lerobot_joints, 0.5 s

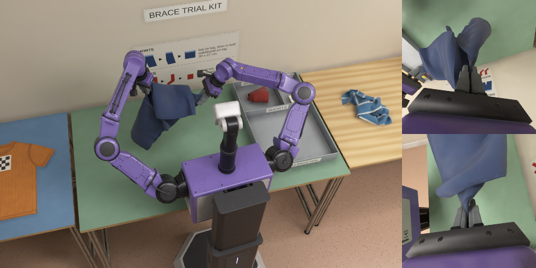R joints 141 37 68 102 128 74 -54, 434 -8 338, 2 57 -82, 100 -4 0, 8. L joints 141 45 86 82 0 -143 62, 452 222 465, 20 -17 -97, 64 76 -1, 7. Torso joints 671. Base. Camera -767 381 1770, 57 -19 -80, -30 -95 1
{"right_j1.pos": 140.6, "right_j2.pos": 37.1, "right_j3.pos": 67.9, "right_j4.pos": 102.3, "right_j5.pos": 127.8, "right_j6.pos": 74.4, "right_j7.pos": -54.3, "right_grip.pos": 9, "left_j1.pos": 141.1, "left_j2.pos": 45.5, "left_j3.pos": 85.8, "left_j4.pos": 82.0, "left_j5.pos": -0.4, "left_j6.pos": -142.6, "left_j7.pos": 61.7, "left_grip.pos": 8, "t1.pos": 670.9, "forward.pos": 0.0, "left.pos": 0.0, "turn_left.pos": 0.0}

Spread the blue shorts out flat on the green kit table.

{"right_j1.pos": 141.0, "right_j2.pos": 36.9, "right_j3.pos": 68.3, "right_j4.pos": 101.5, "right_j5.pos": 127.8, "right_j6.pos": 75.6, "right_j7.pos": -54.7, "right_grip.pos": 9, "left_j1.pos": 142.3, "left_j2.pos": 44.4, "left_j3.pos": 84.9, "left_j4.pos": 80.2, "left_j5.pos": 0.9, "left_j6.pos": -143.5, "left_j7.pos": 61.8, "left_grip.pos": 5, "t1.pos": 722.8, "forward.pos": 0.1, "left.pos": 0.0, "turn_left.pos": 0.0}
